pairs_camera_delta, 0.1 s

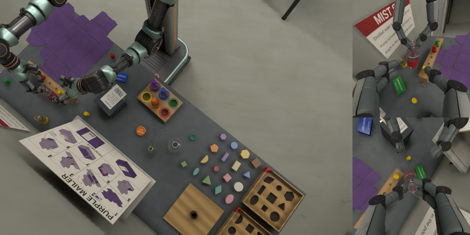R -586 -132 1080, 25 48 84, -2 87 -49, 8, tips 0 -13 145, 12 11 146, -12 13 146. L -503 -110 1082, -84 11 53, 18 -87 45, 54, tips 0 36 145, 12 -35 147, -12 -35 147. Base. Camera 1303, 0 -17 -99

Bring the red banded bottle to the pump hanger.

R: position x=+11 y=+20 z=-3 rotation rx=-0.3 ry=-0.3 rz=-0.3 grip=-8 thumb thumb_x=+0 thumb_y=+15 thumb_z=-7 index index_x=+0 index_y=-14 index_z=-6 middle middle_x=+0 middle_y=-11 middle_z=-5 | L: position x=-12 y=+17 z=+3 rotation rx=+0.0 ry=+0.1 rz=+0.7 grip=+1 thumb thumb_x=+0 thumb_y=+0 thumb_z=+0 index index_x=+0 index_y=+0 index_z=+0 middle middle_x=+0 middle_y=+0 middle_z=+0 | base forward=+0 left=+0 turn_left=+0.0
